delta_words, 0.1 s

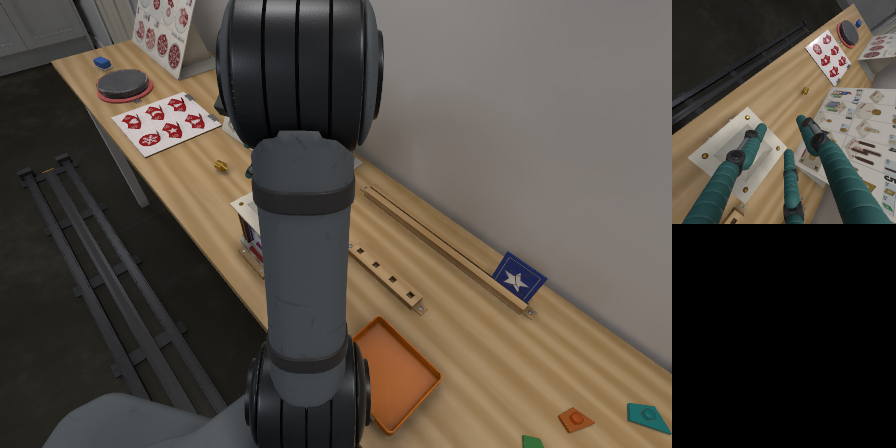R -140 459 561, -41 80 44, -54 -60 58, 54. Base. Camera 1490, 2 76 65, 100 -2 0

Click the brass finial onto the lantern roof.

R left 26 up 2 away 43 tipaway 1 ccw 1 tipleft 1 B500500500
